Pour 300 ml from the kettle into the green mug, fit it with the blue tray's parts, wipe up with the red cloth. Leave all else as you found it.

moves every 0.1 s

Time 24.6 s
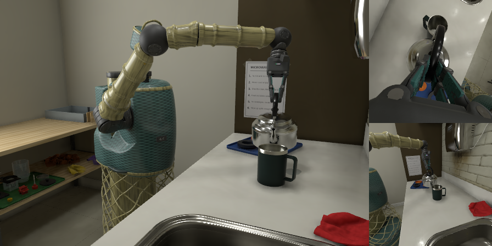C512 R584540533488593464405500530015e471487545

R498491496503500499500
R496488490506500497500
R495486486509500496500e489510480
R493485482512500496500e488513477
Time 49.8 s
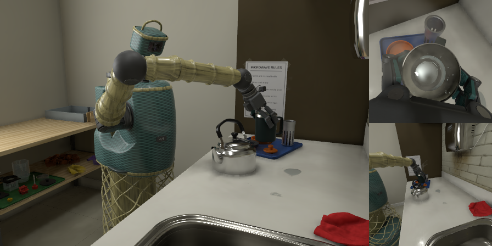C512 R589573579555582517531500405091e453511512

hold
hold
R500498505
R502498511
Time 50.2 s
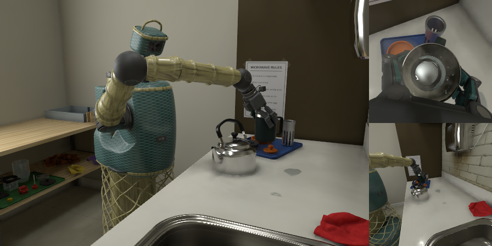C512 R589573580555582517530500405091e453512512

R503498522
R504499531
R505500539
R506500542
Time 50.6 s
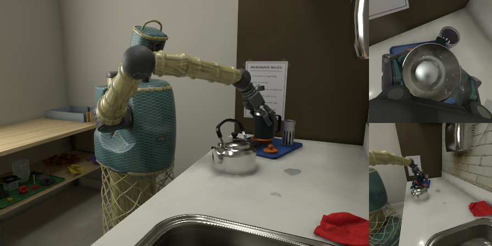C512 R591573592555582517530500405091e459507518

R505501541e521490519
R504502536e519494516
R503506525e514496513
R502509516e510498509
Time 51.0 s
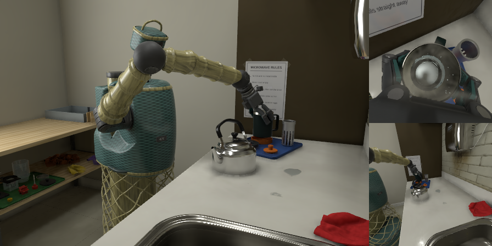C512 R593576608555582517530499405091e468503526

R500511507
R499512502
R499510500
R499509500
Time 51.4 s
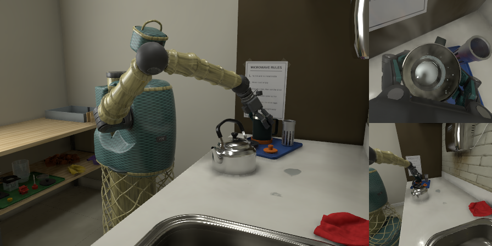C512 R593581609555582517530500405091e470504527

R499506500
R500503500
hold
hold
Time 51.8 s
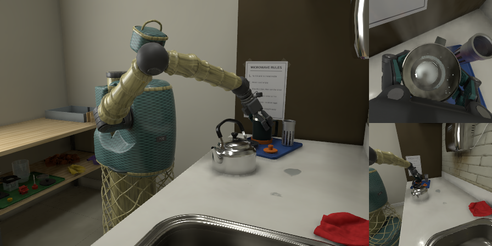C512 R593583609554582517530500405091e470504527

R500498500
hold
hold
hold
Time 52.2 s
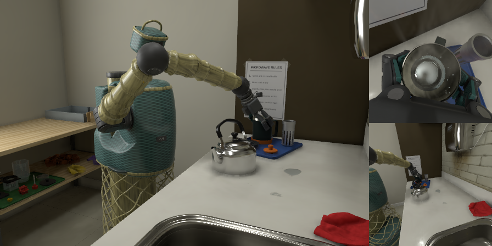C512 R593583609554582517530500405091e470504527

R500500500500500500520
hold
hold
hold
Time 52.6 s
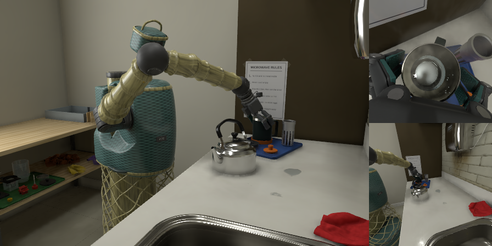C512 R593583609554582517530500405111e470504527

hold
hold
R500495500
R500489500
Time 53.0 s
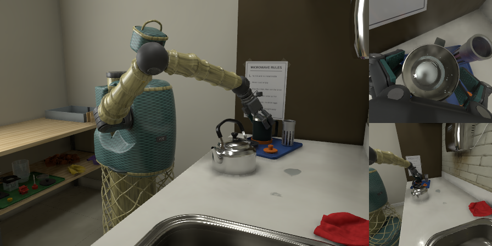C512 R593582609554582517530500405112e470504527

R499481500
R497476499
R492475498500501500500e489493498
R486478498500502501500
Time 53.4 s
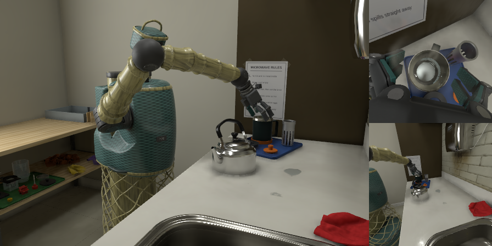C512 R591572608554582517529500404112e467501527

R476489495500503501500
R469499492500504501500
R465508486500506502500e471489493
R466513480499507502500e471493491
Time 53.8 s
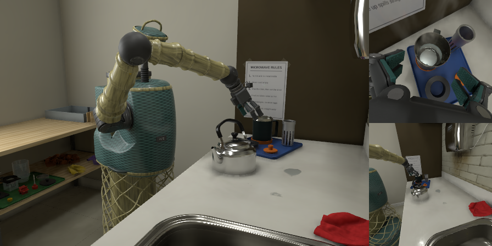C512 R579571604554583513523500403112e456495525

R472518473499506502500
R479521468500506502500
R487523468500506502500
R492523472499506502500
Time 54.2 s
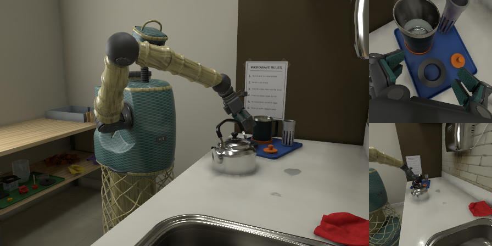C512 R570580591553584508514501401112e446496520

R496517480499504502500e496506493
R498510488
R499504494500501501500
hold
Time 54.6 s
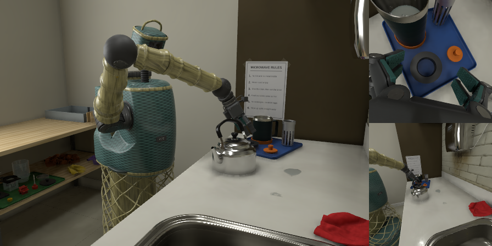C512 R568585585552585506510500400112e444498518

R500500501
hold
R500500500
hold
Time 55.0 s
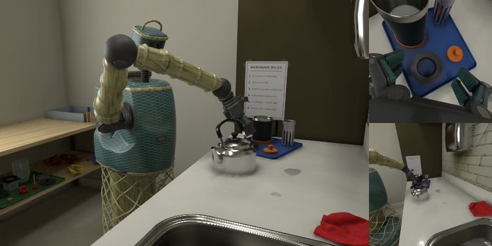C512 R568585585552585505510500400112e444498518

hold
hold
R502504501
R504509503
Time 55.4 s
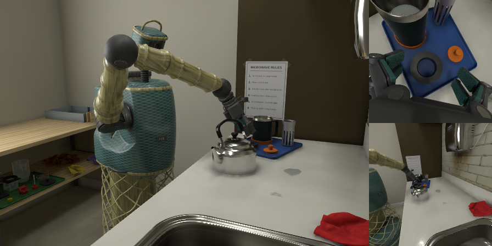C512 R569586585552585505510500401112e445498518

R507515504
R509520504
R510523503e517508501
R510521501e516509500
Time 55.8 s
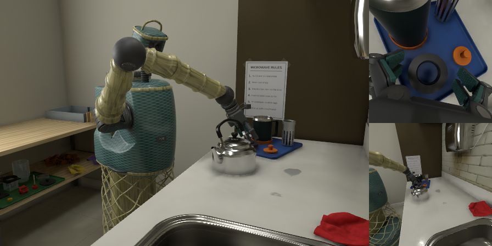C512 R573595587552585505510500401112e451500519

R507516500e511507500
R503510501e506504500
R501504501e503502500
Re501500500
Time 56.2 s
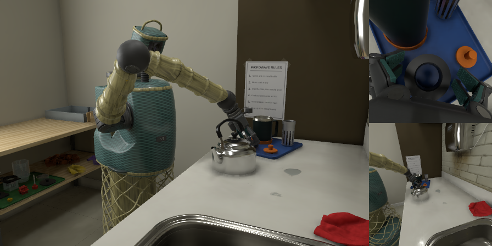C512 R574599587552585505510500400112e455502519

R500500500
R500500500499500499460
R500500500500500499460
R500500500500500500460
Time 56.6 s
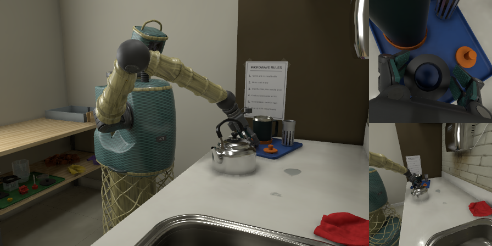C512 R574599587553585505510500401097e455502519

R500500500500500500460
R500500500500500500490
R500500500500500500490
R500500500500500500490
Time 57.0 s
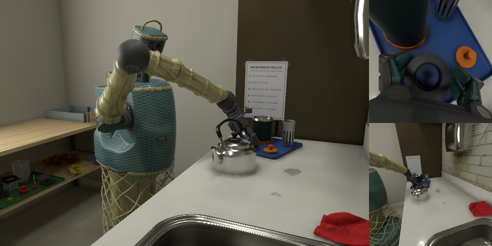C512 R574599587553585505510500401096e455502519

hold
hold
hold
hold
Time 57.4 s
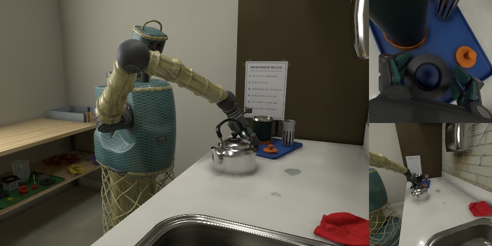C512 R574599587553585505510500401096e455502519

R500495500
R500488500
R500477500e492494501
R500467500e488492501
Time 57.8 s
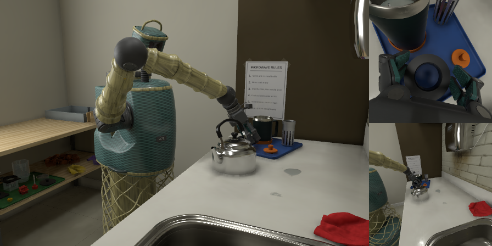C512 R574592587553585505510500400096e452500520

R500456500e485489502
R500449501e484487504
R503450504500501500500e490486507
R508457509500502500500e499486512
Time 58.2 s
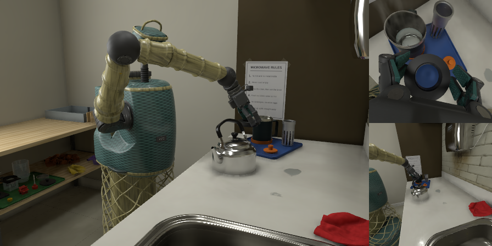C512 R575573587553585505509500400096e446495521

R518469517500504500500e513484520
R525479525500506500500e525483528
R529488529500507500500e531484532
R528494528500507500500e531488531
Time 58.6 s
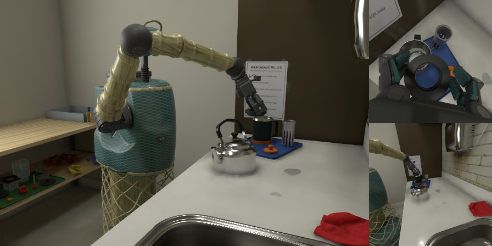C512 R584563597552585500501500400096e456488532

R520496521500504499500e522493523
R512496513500502499500e512496513
R505497505
hold
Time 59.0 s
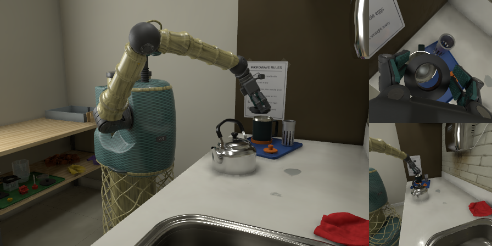C512 R591562603553585498496500400096e462486539

hold
hold
R502500503
R505501506
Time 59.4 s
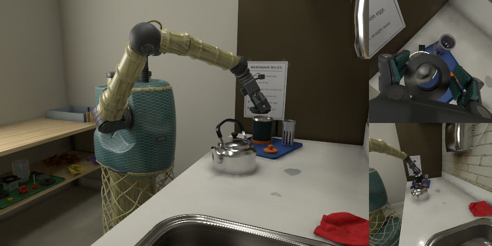C512 R591562604553585498497500400096e463486540

R508504510
R510506511
R510508509
R507511507
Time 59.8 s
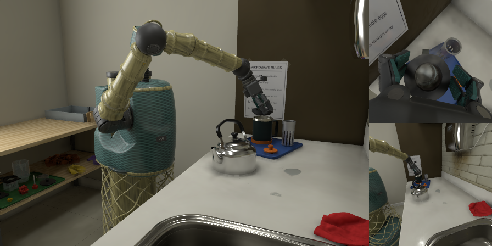C512 R595565608553585498497499400096e468486543

R503512504
R501511502e505504499
R500509501
R500508500
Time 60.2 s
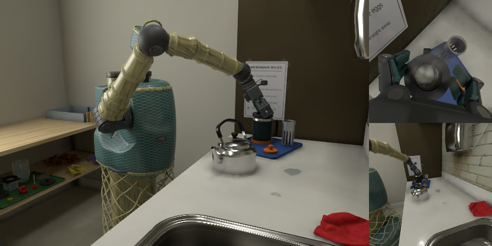C512 R596570608553585498497500400096e470487544

R500506500
hold
R499501500
hold
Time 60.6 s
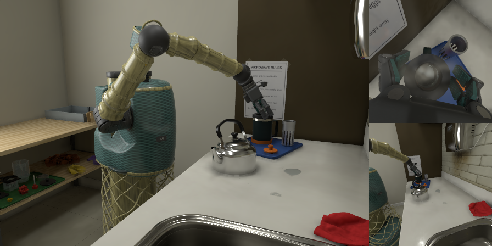C512 R596571608553585498497499400096e470487544

hold
R500501501
R500500500
hold
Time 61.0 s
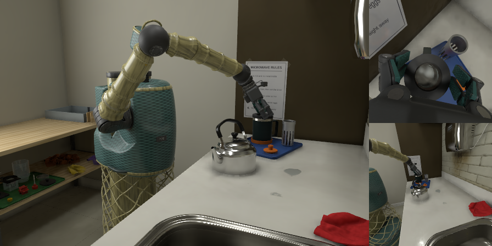C512 R596571608553585498497499400096e470487544

hold
hold
R500500500500500500516
hold
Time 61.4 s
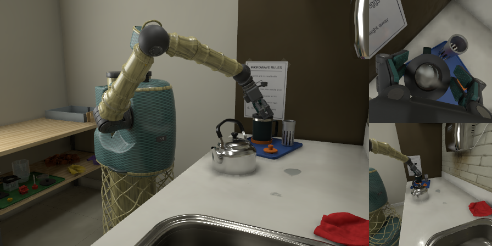C512 R596571608553585498497499400100e470487544

hold
hold
hold
hold
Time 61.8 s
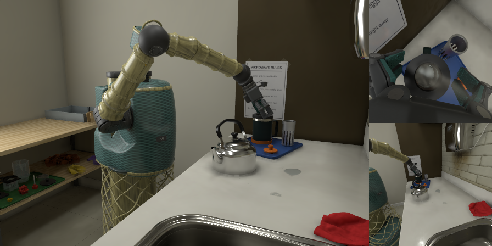C512 R596571608553585498497499400112e470487544

R500496500
R500493500
R499488500
R499484499
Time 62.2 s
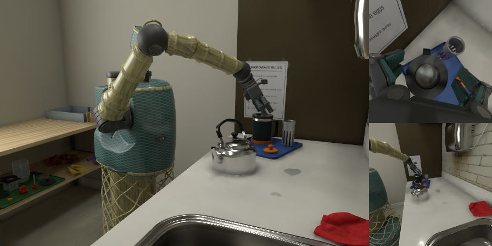C512 R596567608553585498497499400112e469486544

R504481496
R511482491500501499497
R523485482500503497500e506505498
R531490476500504497485e511509498
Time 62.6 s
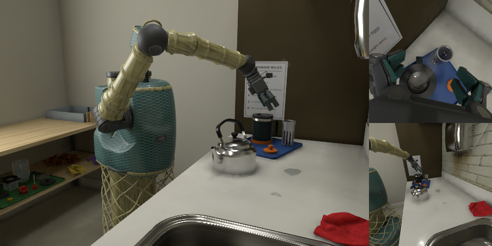C512 R603560603555584496494500400107e470487544

R533494475500504497500e513510500
R530495478500503497480e512510501
R522496483500502497500e508507500
R513498489e505504500
